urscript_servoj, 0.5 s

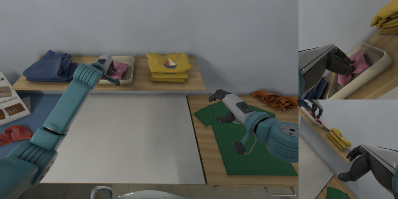R joints 61 81 -97 139 161 45 -85, 400 -250 377, 48 13 -87, 83 23 50, 59, tips 15 10 124, 21 84 125, 4 84 125. L joints 33 16 -26 93 -1 -56 30, 625 180 377, 48 -1 -88, -88 2 -48, 3, tips 13 -35 125, 20 -53 125, 5 -54 126. Torso joints 539. Base. Head 0 50. Camera 94 0 793, 65 0 -76, 0 -100 0
servoj([1.0567, 1.4199, -1.6864, 2.4290, 2.8178, 0.7863, -1.4844]) # right
rq_move(97) # right
set_thumb([0.015, 0.010, 0.124]) # right
set_index([0.021, 0.084, 0.125]) # right
set_middle([0.004, 0.084, 0.125]) # right
servoj([0.5772, 0.2849, -0.4560, 1.6221, -0.0167, -0.9765, 0.5277]) # left
rq_move(246) # left
set_thumb([0.013, -0.035, 0.125]) # left
set_index([0.020, -0.053, 0.125]) # left
set_middle([0.005, -0.054, 0.126]) # left
set_torso([0.539])
set_base([0.000, 0.000, 0.0000])
set_head([-0.0005, 0.8669])

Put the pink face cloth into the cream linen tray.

rq_move(96) # right
set_middle([0.004, 0.085, 0.125]) # right
servoj([0.6003, 0.2850, -0.4577, 1.6166, 0.0175, -1.0217, 0.5111]) # left
rq_move(221) # left
set_thumb([0.015, -0.030, 0.124]) # left
set_index([0.022, -0.066, 0.125]) # left
set_middle([0.004, -0.065, 0.125]) # left
set_head([-0.0012, 0.8644])
